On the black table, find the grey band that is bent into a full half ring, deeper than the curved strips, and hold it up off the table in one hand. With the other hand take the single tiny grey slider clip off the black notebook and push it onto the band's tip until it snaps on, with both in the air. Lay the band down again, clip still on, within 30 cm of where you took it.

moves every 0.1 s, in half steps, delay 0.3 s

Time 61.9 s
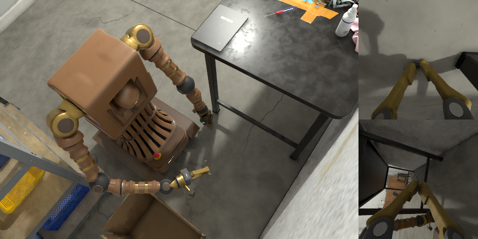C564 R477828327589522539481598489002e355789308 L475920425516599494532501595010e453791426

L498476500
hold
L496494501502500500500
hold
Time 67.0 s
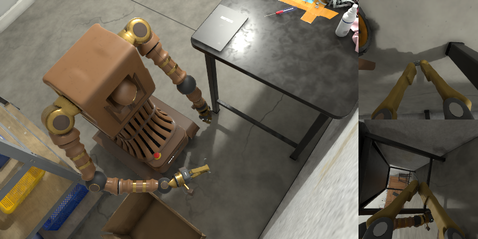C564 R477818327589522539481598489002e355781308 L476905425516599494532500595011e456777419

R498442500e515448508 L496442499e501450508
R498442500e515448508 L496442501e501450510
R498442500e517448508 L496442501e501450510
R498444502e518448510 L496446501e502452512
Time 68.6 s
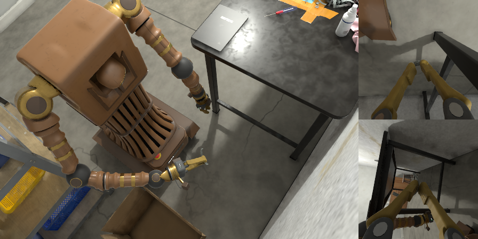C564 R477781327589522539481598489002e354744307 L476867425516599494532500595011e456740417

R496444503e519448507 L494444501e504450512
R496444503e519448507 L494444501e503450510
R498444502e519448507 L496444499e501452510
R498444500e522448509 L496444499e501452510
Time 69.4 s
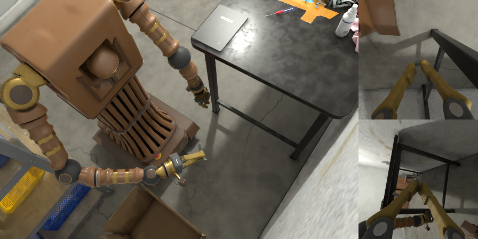C564 R477762327589522539481598489002e354726307 L476849425516599494532500595011e456721417

R496446501e522450511 L496446501e502452514
R496452501e522452515 L494452501e499458518
R496460503e525458517 L494460501e497466523
R498470502e524468515 L494470501e499476520
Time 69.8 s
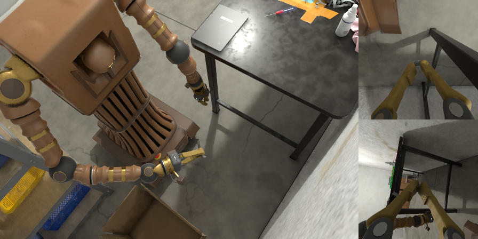C564 R477753327589522539481598489002e354717307 L476840425516599494532500595011e456712417

R498480502e524482513 L494480501e500486516
Re523492509
L496492499
hold
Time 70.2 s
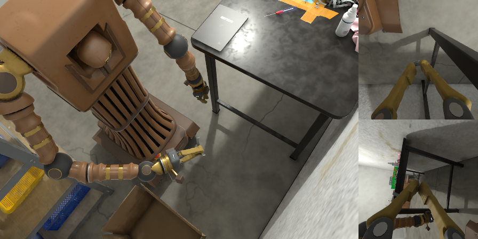C564 R477747327589522539481598489002e354710308 L476834425516599494532500595011e456706419

L496494499
hold
hold
R497486507495496495500 L495480491500510500500
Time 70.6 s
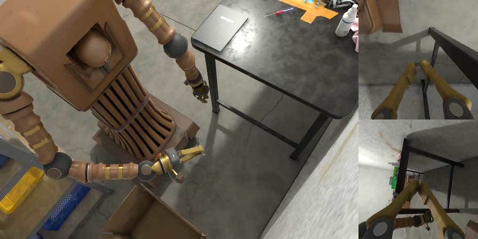C564 R477747327589522539481598489002e354709308 L476834425516599494532500595011e455705419

R495474511491494491500 L495464479502520502500
R494460517488490488500 L495446464504532501500
R493450521486486484500 L494434458507540503500
R492444525481484483500 L495428454508544503500
R492442525481484481500 L497424452508546503500
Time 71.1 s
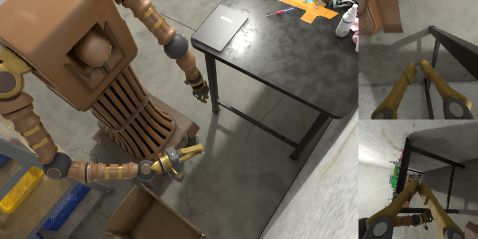C564 R477745328589520541484598485002e354709308 L476830423515599494539500592011e456703416

R492442525481484481500 L495424448508546503500
R492442525481484479500 L495424448508546503500
R490442526479482479500 L495426448509546505500
R490442526479482479500 L495426450507546505500
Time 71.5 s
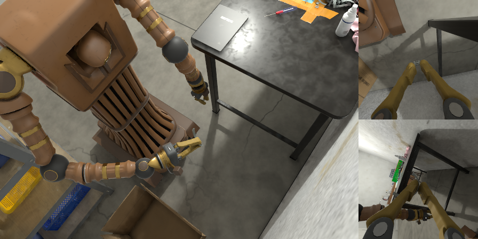C564 R476736332587516546496597475002e353707306 L476819415513599495561496579011e457692404

R489444524479484481500 L495426452507546505500
R488446526481484481500 L493426452507546505500
R486448526481484481500 L493424454508546503500
R485448524481482479500 L494424458509546505500
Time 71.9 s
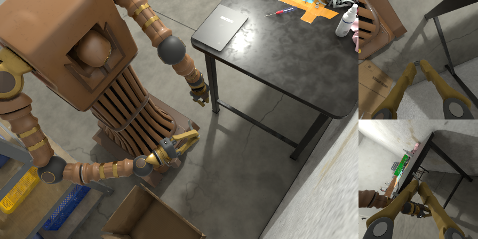C564 R475727336584512553510592463002e352706305 L476806405510599496580495560011e457679394

R485448524481482479500 L491426463509546505500
R485450524479482481500 L493426467507546505500
R485452524479484481500 L490428471507546505500
R483452523481484481500 L491426477509546505500
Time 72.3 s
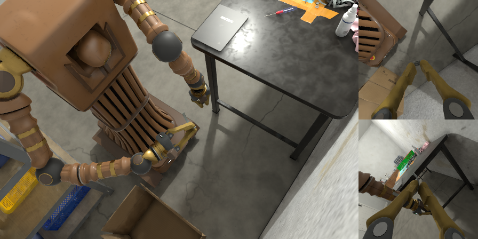C564 R473718340579509560525586455002e352704303 L477793397507600499593494535011e456666388

R483454523481484481500 L489428483509546505500
R481454523481482479500 L490426487509546505500
R481456523479482479500 L491428491507546505500
R481458525479482481500 L493426495507546505500
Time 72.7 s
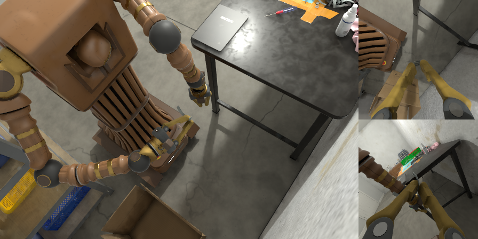C564 R470710343574507567539576448002e352702301 L477781392505600501599495509011e457653385

R481460525479484481500 L494426499507548503500e593442598
R479460525481484481500 L494426503507548503500
R477462524481484481500 L492426503503546504500
R477462524481482481500 L492426501501546506500
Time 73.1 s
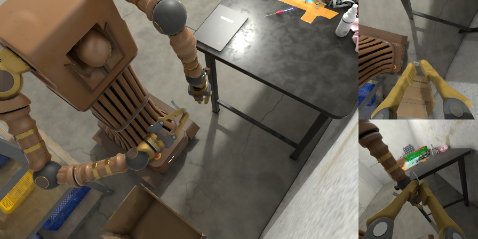C564 R468703347568507573553564444002e353700299 L478768389504600505598497482011e463639390

R477464526481482479500 L487428494495544509500
R477464526481482479500 L484428488490542512500
R475466526479484481500 L483426482486540514500
R475466526479484481500 L481424483484540516500
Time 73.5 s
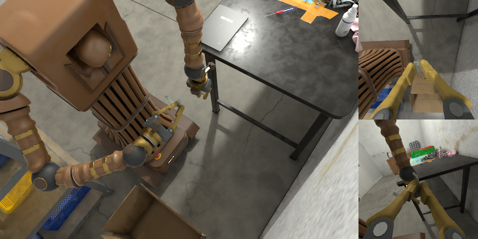C564 R464697351561509578565551444002e354698297 L478755389503600506590500456011e472626402

R475468526479484481500 L481422483484540518500
R474470528481482481500 L482422484484540518500
R474472528481482481500 L480418489483540519500
R474472528481482481500 L480416491483540519500
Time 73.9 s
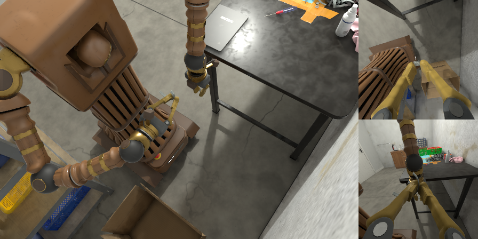C564 R460691355554512583577534446002e356695295 L475741385493600498575504433011e481617422

R472472528479484481500 L479414495483540521500e528530597
R472472528479484479500 L479414495485540520500e524534583
R472474528479484479500 L478414499485540520500
R472476530481482481500 L476412501484540518500
